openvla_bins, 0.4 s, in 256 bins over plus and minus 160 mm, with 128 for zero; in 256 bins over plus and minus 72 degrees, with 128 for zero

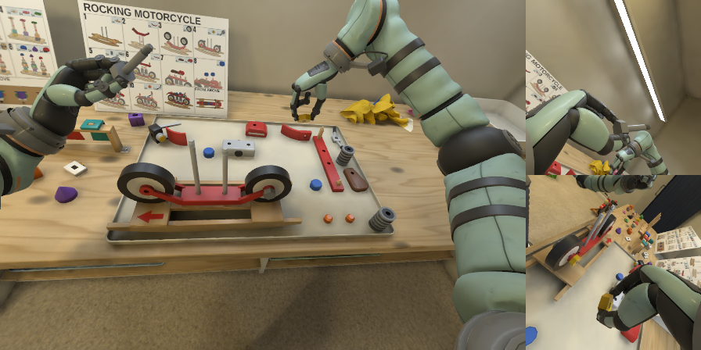R 95 -135 499, -1 73 68, -100 3 -5, 12, tips 13 22 104, 13 56 105, 5 37 53. L -185 -129 282, 98 -16 -8, 12 91 -41, 10, tips 14 -24 104, 13 -55 105, 6 -38 53. Base. Head -25 31. Camera 452, 13 -67 -73

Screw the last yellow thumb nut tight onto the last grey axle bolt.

121 120 126 122 129 127 0 128 128 128 128 128 128 128 128 128 128 128 127 128 128 128 0 128 128 128 128 128 128 128 128 128 128 128 128 128 128
